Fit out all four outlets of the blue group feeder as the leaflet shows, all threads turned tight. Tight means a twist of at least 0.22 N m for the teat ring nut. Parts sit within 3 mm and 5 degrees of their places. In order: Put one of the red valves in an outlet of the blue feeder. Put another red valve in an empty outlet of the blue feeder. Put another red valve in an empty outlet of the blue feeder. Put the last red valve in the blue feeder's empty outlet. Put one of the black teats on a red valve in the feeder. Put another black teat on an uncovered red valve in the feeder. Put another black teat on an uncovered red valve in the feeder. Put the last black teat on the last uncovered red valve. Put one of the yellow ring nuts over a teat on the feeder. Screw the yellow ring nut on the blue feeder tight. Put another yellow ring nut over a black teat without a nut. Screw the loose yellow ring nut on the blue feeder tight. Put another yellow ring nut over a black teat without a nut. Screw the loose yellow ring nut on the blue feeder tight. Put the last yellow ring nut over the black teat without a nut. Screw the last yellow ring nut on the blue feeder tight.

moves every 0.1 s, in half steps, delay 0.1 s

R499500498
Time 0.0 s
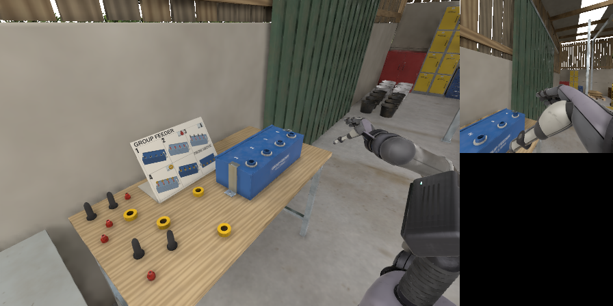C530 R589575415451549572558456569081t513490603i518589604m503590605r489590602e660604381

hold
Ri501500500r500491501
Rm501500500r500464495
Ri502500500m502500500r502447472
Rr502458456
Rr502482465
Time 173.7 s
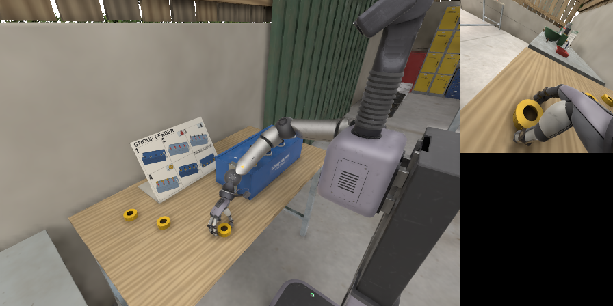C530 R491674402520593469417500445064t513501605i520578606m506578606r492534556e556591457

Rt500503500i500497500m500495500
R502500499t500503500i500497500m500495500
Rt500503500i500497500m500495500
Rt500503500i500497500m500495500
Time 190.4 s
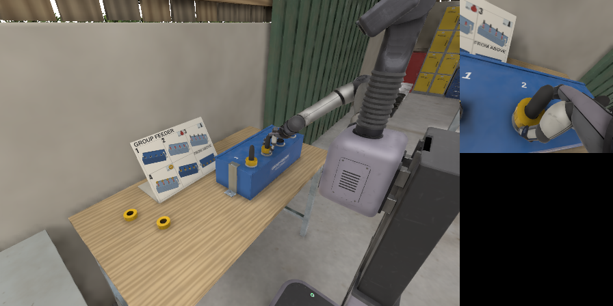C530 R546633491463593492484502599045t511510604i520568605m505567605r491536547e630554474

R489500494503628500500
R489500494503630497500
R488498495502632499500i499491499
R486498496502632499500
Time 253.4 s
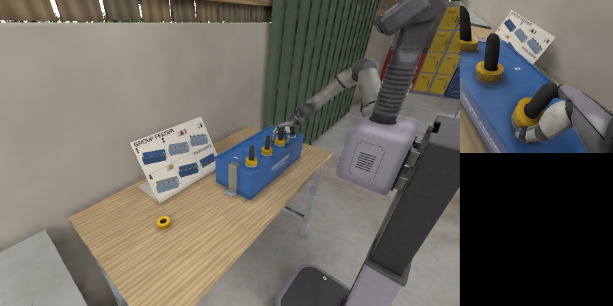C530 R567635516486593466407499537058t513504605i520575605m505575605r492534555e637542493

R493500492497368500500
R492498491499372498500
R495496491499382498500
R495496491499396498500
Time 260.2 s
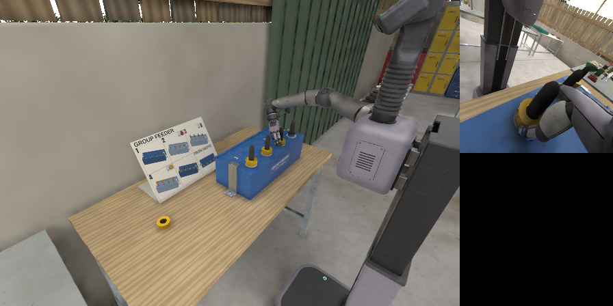C530 R566636515535593487466499406045t512510604i520567605m505568606r491536547e610573500

R502498499502534499500
R500498500500534500500
R500498500500534500500e542506509
R502498499500534500500
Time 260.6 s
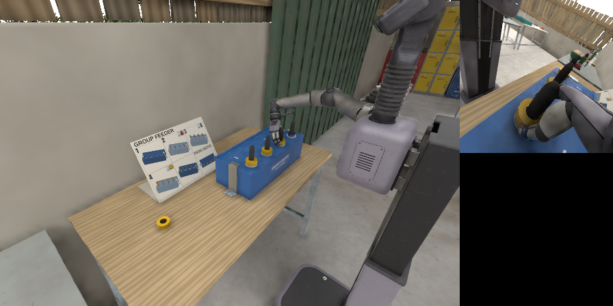C530 R566635515532593480447500415045t512510604i520567605m505568606r491536547e617574502

R502498499500534500500
R502498499500534500500
R500498500500534500500
R501498502500534500500e542502503
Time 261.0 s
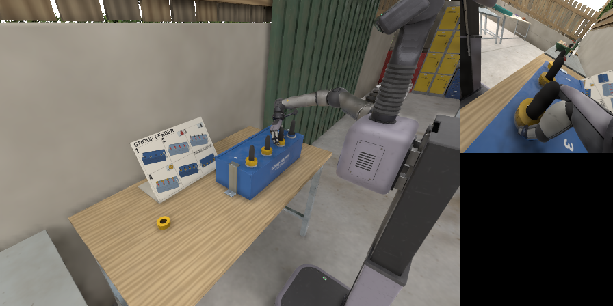C530 R566636515527593473430500429045t512510604i520567605m505568606r491536547e625574503

R503498500500534500500
R503498500500534500500
R501498502500534500500
R501498502500534500500t505523496i498488498m499487496
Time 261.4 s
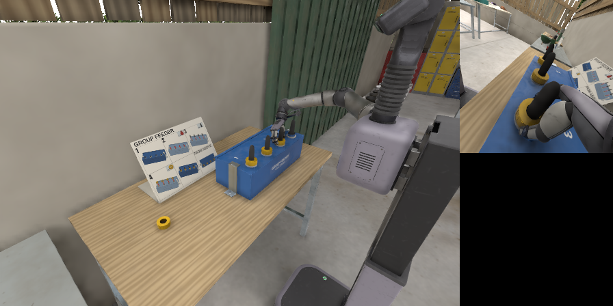C530 R566635515521593468417500444045t510510604i520567605m506568606r491536547e632574504

R501498502500532500500
R501498502500526500500
R499500498500500500500t508523496
hold
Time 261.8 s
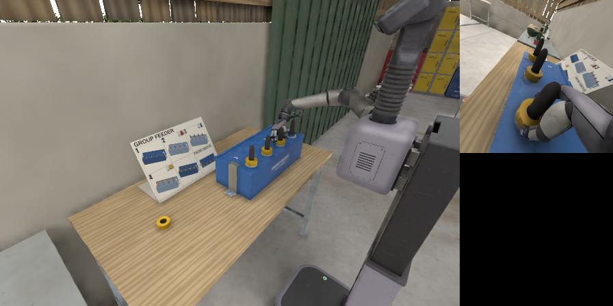C530 R567635515516592465409500459045t508511604i521567605m506569605r491536547e638573504

hold
hold
hold
R498496501500506500500
R498496504500510500500t508523496
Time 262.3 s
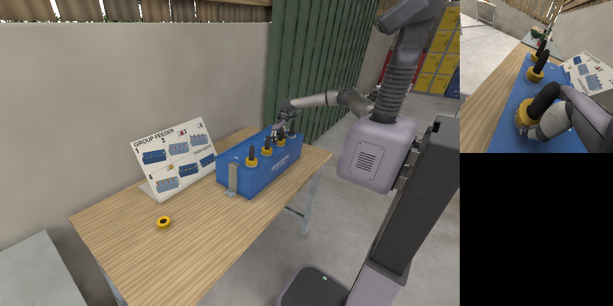C530 R566636515517593466411500454045t510510604i520567605m505568605r491536547e637573504

hold
hold
hold
R497494503t504512499i499494499m500493499
Rt499500500i499500500m500499500
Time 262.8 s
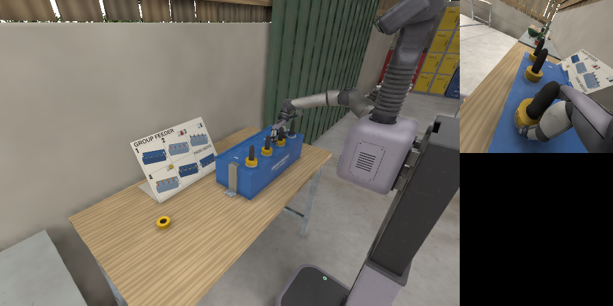C530 R566636515516592465410500457045t511510604i521567605m505568605r491536547e637573504

R498492501t500498500i500501500m500501500
R498488501503504500500t500498500i500502500m500503500
R500470500503508500500t500497500i500503500m500504500
R500446497500512500500t501493500i500507500m500507500r500499502
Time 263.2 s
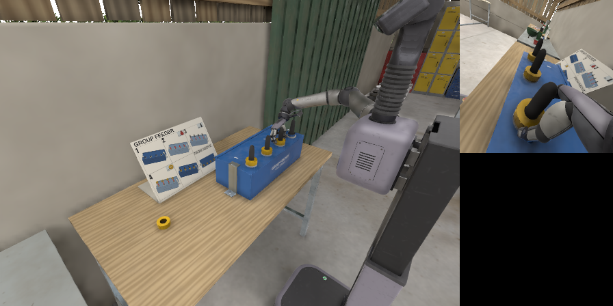C530 R566634515516593466409500458051t511507604i521570605m506571606r491536547e638573504

R500414497500520500500t501486500i499515500m500514500r500498505
R499392496500524500500t501487500i499511501r500498505
R491392489500524500500i499506500r500499505
R479412481500522500500t501498500i500502500r500500504
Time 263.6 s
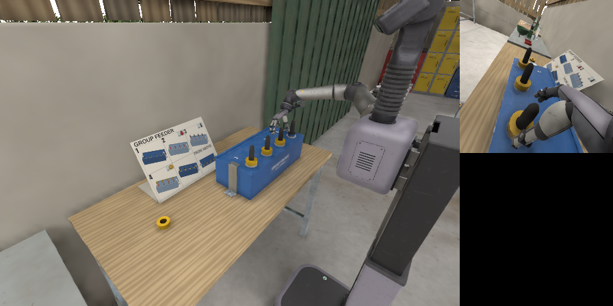C530 R566619515511593465405500470078t512494604i520585606m506585606r491534552e643568502

R464448473500516500500
R457480468
R466498476
hold
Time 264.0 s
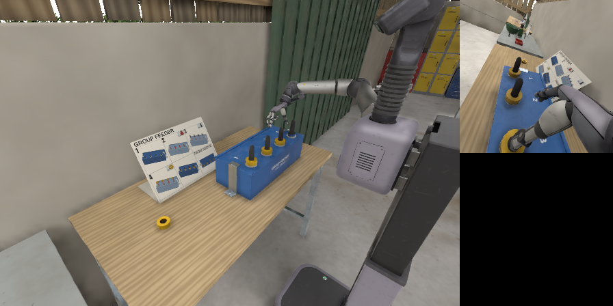C530 R560611511508593464402500478080t512493604i520586606m506586606r491534555e644563501

hold
R500500497
hold
B501501501
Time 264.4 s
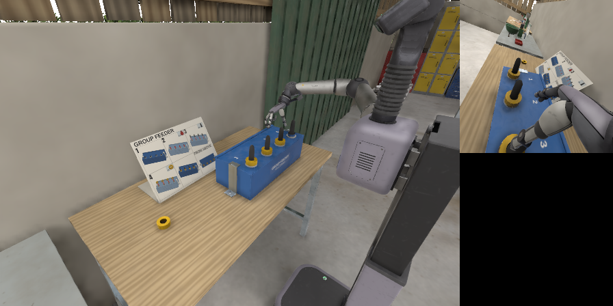C530 R559611510508593464402500478080t512493604i520585606m506586606r491534555e643563501

B505504507
B513512519
B523521533
B531529544
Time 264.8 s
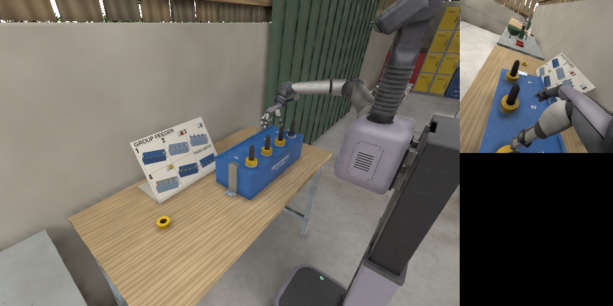C530 R550611508509593464403499475080t512493604i520585606m506586606r491534555e637563502

B537536554
B541541561
B544543564
B544543565
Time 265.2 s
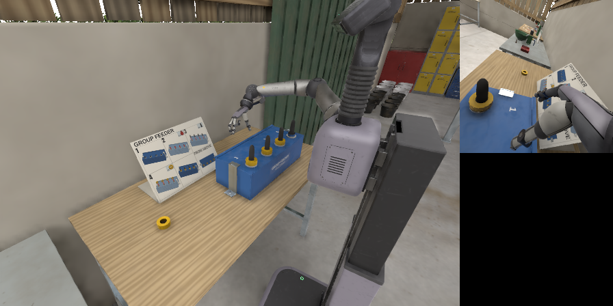C530 R507611493516593466409500458080t512493604i520585606m506586606r491534555e597563503

B542542563
B539538558
B534532550
B527525540
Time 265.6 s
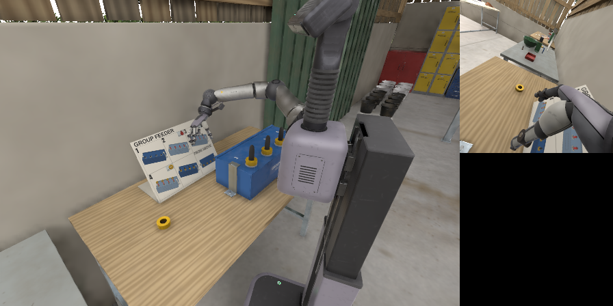C530 R464611469522593470418500442080t512493604i520585606m506586606r491534555e551563495

B518518527
B509509514
hold
hold
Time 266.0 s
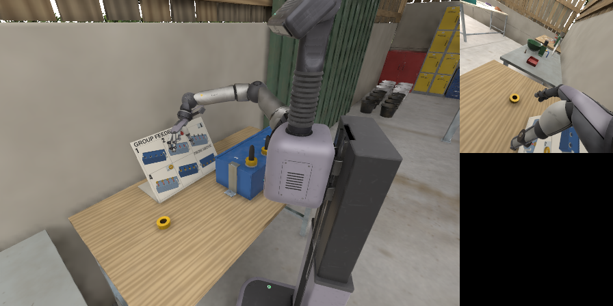C530 R450611458524593471423500436080t512493604i520585606m506586606r491534555e530563489

hold
hold
hold
hold
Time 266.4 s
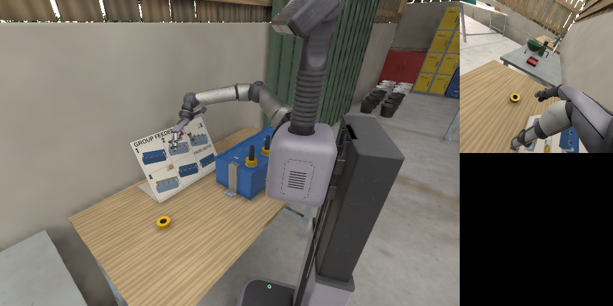C530 R451611459524593471423500437080t512493604i520585606m506586606r491534555e530563489

hold
R500500494
R487508472500502500500
R469518442500504500500
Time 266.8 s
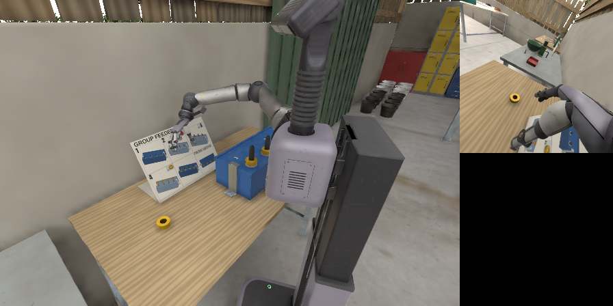C530 R450611458524593471423500437080t512493604i520585606m506586606r491534555e530563489

R451534413500506500500
R443550394500506500500
R439566386500506500500
R440578388500506500500
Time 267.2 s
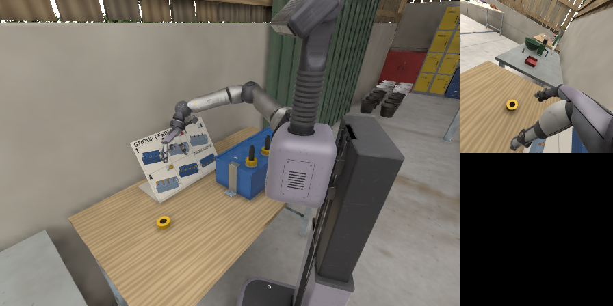C530 R442618443523593470421500439080t512493604i520585606m506586606r491534555e522563485

R444592395498508501500
R449604404
R456610419498506501500
R465612435501506502500
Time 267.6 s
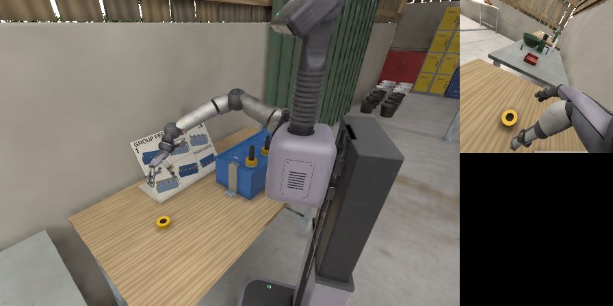C530 R432635425522592469419500442080t512493604i520585606m506586606r491534555e507568477

R477608451
R484600466501504502500
R490586477
R494574484
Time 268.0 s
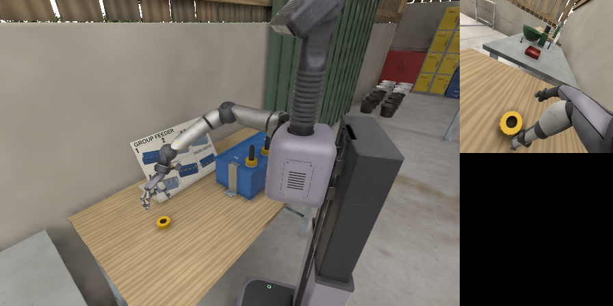C530 R427654417522593469417500444080t512493604i520585606m506586606r491534555e498579469

R498558491
R499544496
R502526499
hold
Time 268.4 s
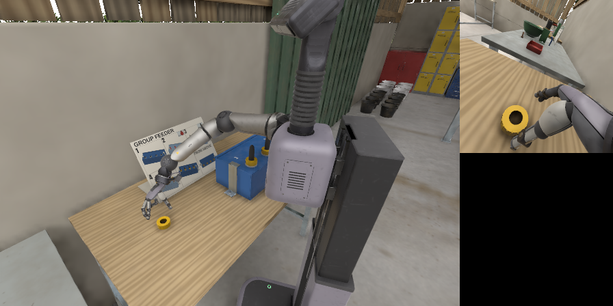C530 R426664416521593469417500444080t512493604i520585606m506586606r491534555e496587466

hold
hold
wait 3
R506512492t500505500i500497500m499496500
R513528484i500497500
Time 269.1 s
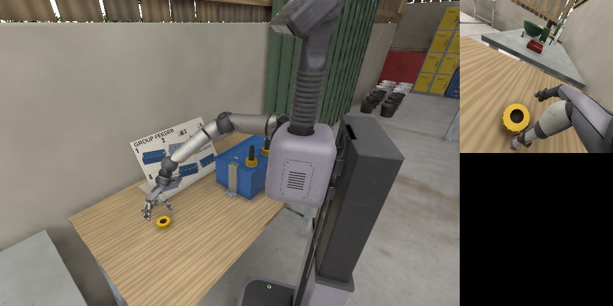C530 R427665416521593469417500445080t512493604i520585606m506585606r491534555e496588465

R517538480t500505500i500498500m500496500
R516536481t500504500i500502499m500496500
R510530487t500505500i500503498m500496500
R505524490t500505500i500506498m500495500
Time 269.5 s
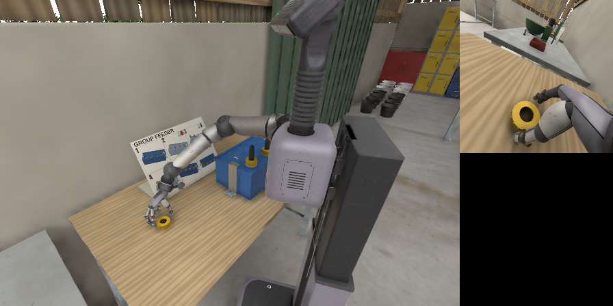C530 R429672413521593469417500444067t513500605i520579607m505580606r491534555e496591465

Rt500505500i500508498m500495500
Rt500505500m500495500
R502500499t500505500m500495500
Rt500504500m500495500
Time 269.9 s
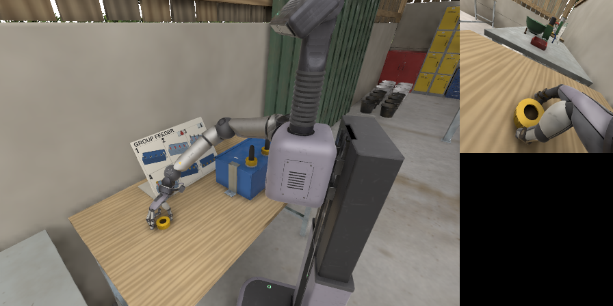C530 R429674412521593469417500445061t513506605i520586605m505574606r491534555e496594464

Rt500504500m500495500
Rt500504500m500495500
Rt500504500m500495500
Rt500505500i500498501m500497500
Rt500511499i500494502m500494499r500500498
Rt501517498i500492502m500491498
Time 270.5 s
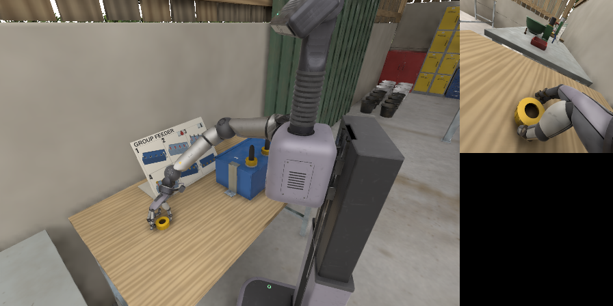C530 R429674412521593469417500445056t513510605i520586605m506570606r491534555e496594464

Rt501515498r500500498
Rt500515498i500495501m499489498r500500498
Rm499487497r500500498
Rr500500498
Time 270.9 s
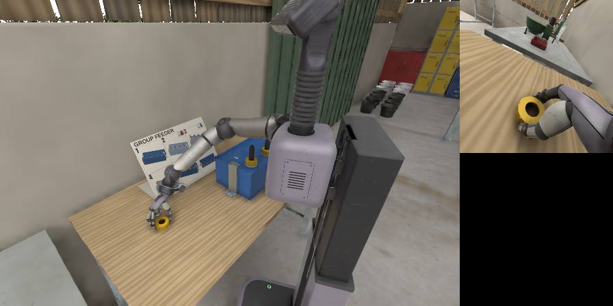C530 R429674412521593469417500445049t513513605i520578607m506571605r491534553e496594464

Ri500498500m500487498r500500498
hold
Rr500500498
hold
Rr500501498
R500494497
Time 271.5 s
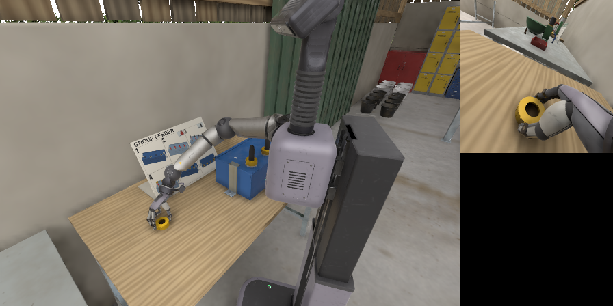C530 R429674412521593469417500445048t513513605i520575608m505571605r491534549e496594464

R502466499
R502432499
R503392503500502500500t499515497r500501499
R508366506
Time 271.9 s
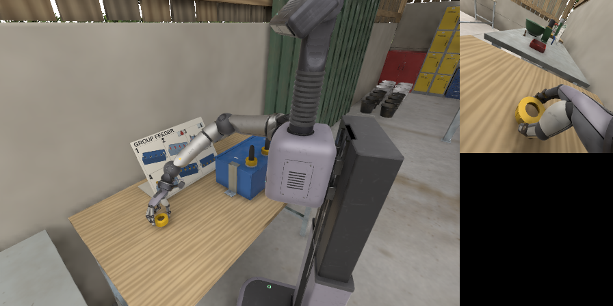C530 R429667412521593469417500445048t513513605i520575608m505571606r491535548e496590465

R512350514
R515348521500502500500
R520350530
R525354539
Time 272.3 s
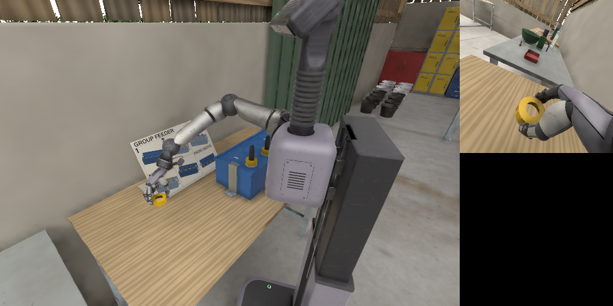C530 R431641415520593468416500446047t513513604i520575607m505572606r491536547e500571471

R534360552499502498500
R541366563
R550378576500504500500
R556390586
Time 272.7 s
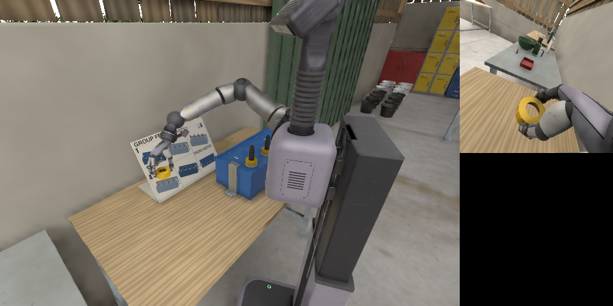C530 R437616425520593468415499447047t513513604i520575607m505572606r491536547e512558478

R562412597500504500500
R563432601
R557458591500504497500i500499500m500486497
R545476574
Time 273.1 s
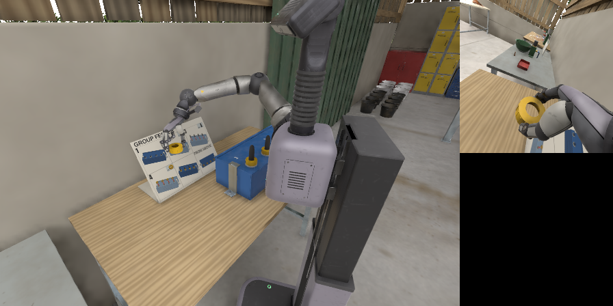C530 R448601443518593467414499449047t513513604i520575607m505572606r491536547e529554485

R528490545
R511496519
hold
hold
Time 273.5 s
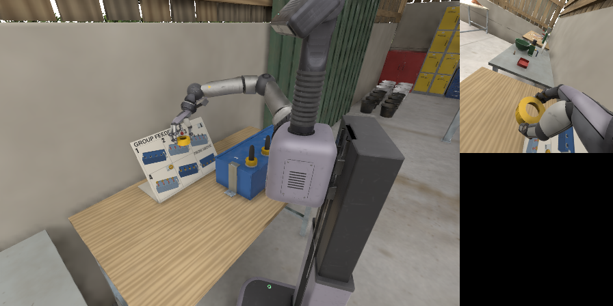C530 R453599451519592467413500450047t513513604i520575607m505571606r491536547e537555488

hold
B500499500
B497496497
B492488491
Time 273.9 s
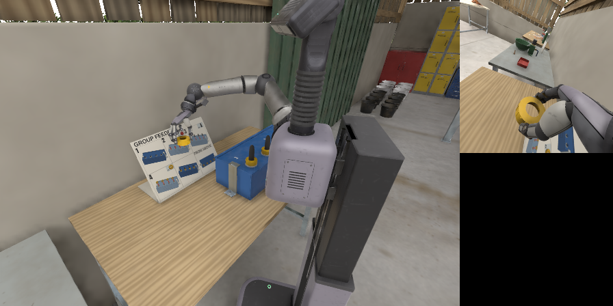C530 R453599451519592467413500450047t513513604i520575607m505572606r491536547e536555488

B486479483
B480471477
B474465472
B470459467
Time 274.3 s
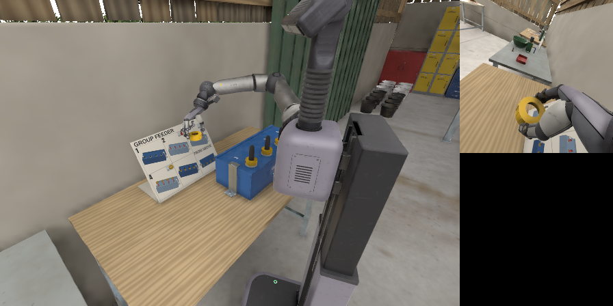C530 R466600464517592466411500455047t513513604i520575607m505572606r491536547e549555495

B467454463
B464450460
B462448458
B460446456
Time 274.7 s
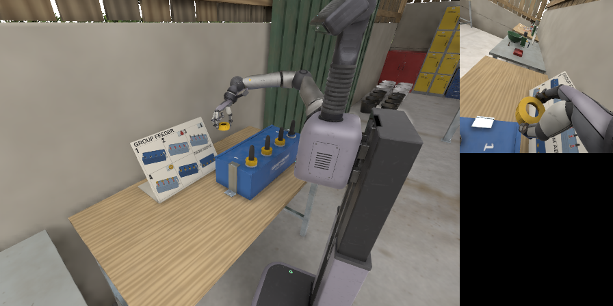C530 R497600490513592464406500466047t513513604i520575607m505571606r491536547e582556510

B460446456
B462448457
B464450460
B467454463
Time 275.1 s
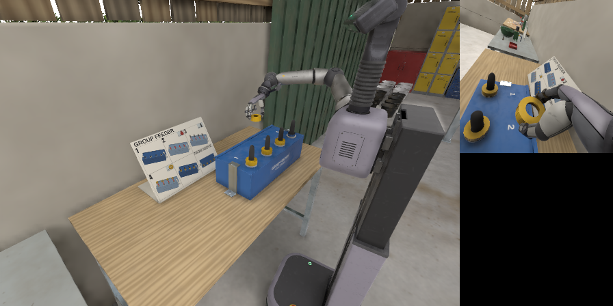C530 R537599514508592463402500479047t513513604i520575607m505571606r491536547e623555523

B470459467
B475465471
B480472477
B486479483
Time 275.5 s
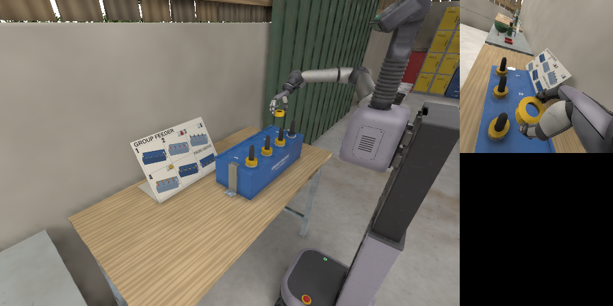C530 R567599528504592462401500488047t513513604i520575607m505571606r491536547e656555529

B491487490
hold
hold
R497500500 B500500500
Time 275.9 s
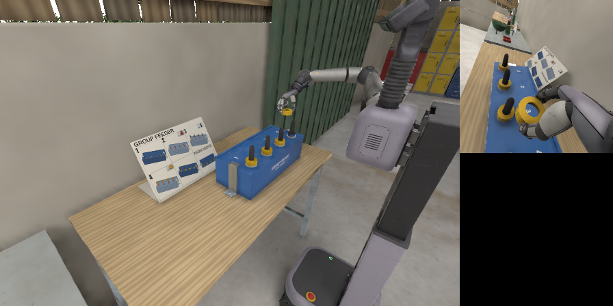C530 R575599531503592462400500491047t513513604i520575607m505571606r491536547e667555530

R519502513
R543504529500502500500
R555512537500504500500
R551522538t498514498
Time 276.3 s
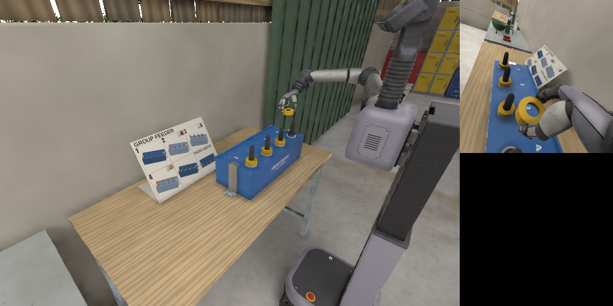C530 R579600534503592462400500492047t513513604i520575607m505571606r491536547e669557530

R542530530502504499500
R531534524
R522534513
R511530506500502500500
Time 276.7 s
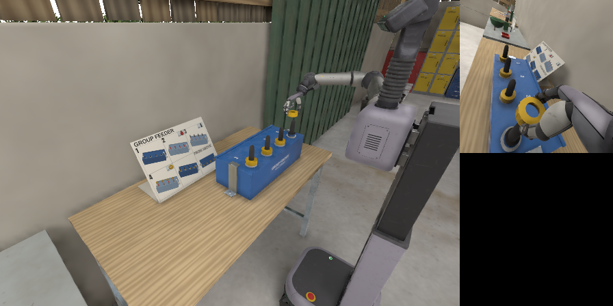C530 R587606540503593463400500494048t511513604i520575607m505571606r491536547e675561529

R503518500
hold
R500502497
Rt501515498
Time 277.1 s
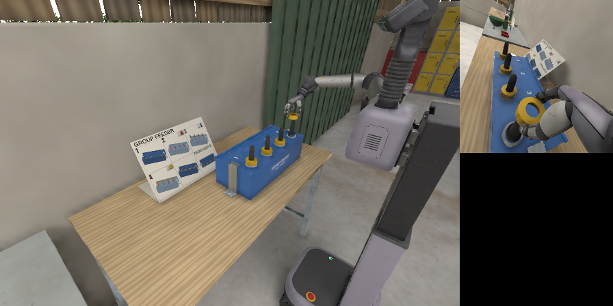C530 R588609540502593462400500495048t511513604i520575607m505571606r491536547e676563529

hold
hold
hold
R502508496
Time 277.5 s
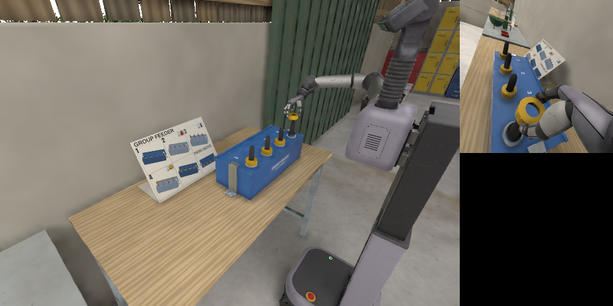C530 R588609540502593462400500495047t512513605i520575607m505571606r491536547e677563529

R505518496500500503500
R506532495
R506542495500502503500
R503546495
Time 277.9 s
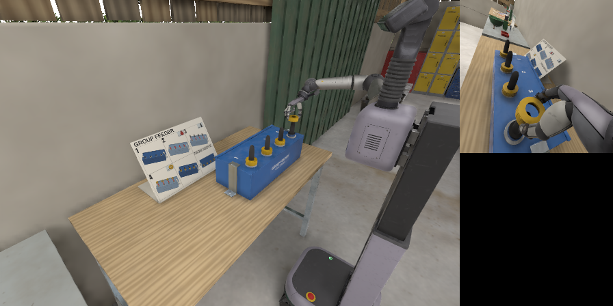C530 R589613540501593462400499495047t512513605i520575607m505571606r491536547e678564529

R500548497
R499546498
R499544498
R499538498
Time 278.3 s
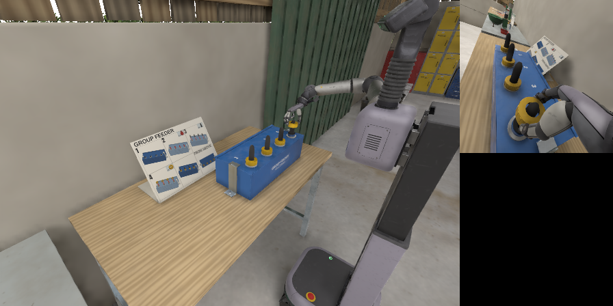C530 R589622540501593462400499495047t512513605i520575607m505571606r491536547e678566530

R500536497
R500532497501500502500
R500528497
R499524498
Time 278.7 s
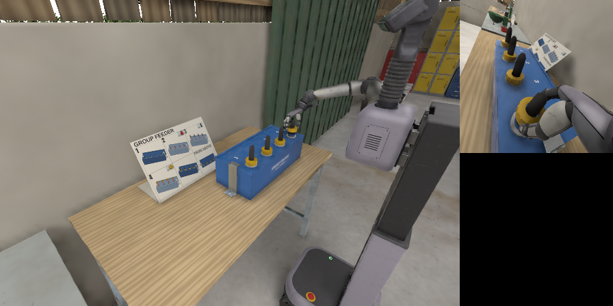C530 R589628540500593462400498495047t512513605i520575607m505571606r491536547e677568530

R499520498
R499518498
R499514498
hold
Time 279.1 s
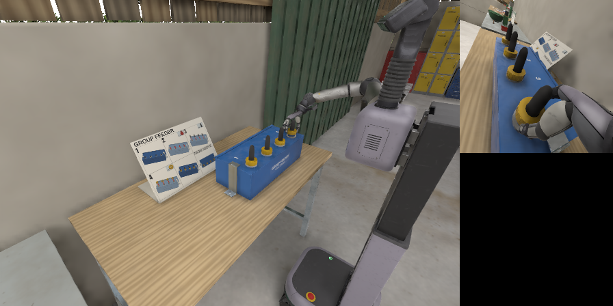C530 R589632540500593462400498495047t512513605i520575607m505571606r491536547e676569531

hold
hold
R500500497500502500500t500508499m500493499
R500500497500506500500t500501500m500500501
R500500497500508500500t500498500i500502500m500501500
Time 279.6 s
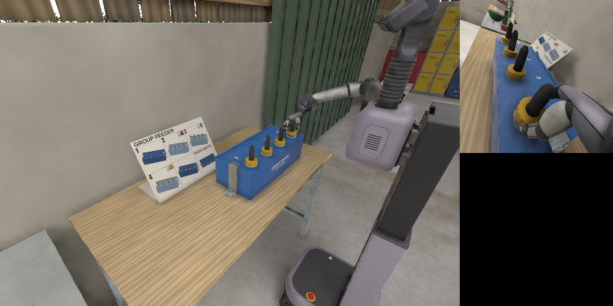C530 R589633540500593462400498496048t512513605i520575607m505572606r491536547e676569531

Rt500498500i500503500m500502500
R499500498500484500500i500501500
R494500500500458500500i500498500
R489500499500428497500i500495500
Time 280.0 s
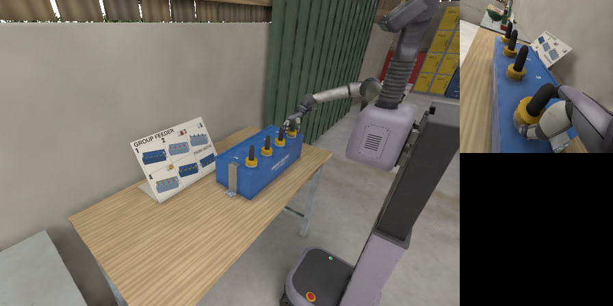C530 R589633540501593462400498493052t512511605i520577607m505574606r491536547e676569531

R486498496500406497500
R485498492502388499500i500497499
R487496490502378499500
R490496488500372500500
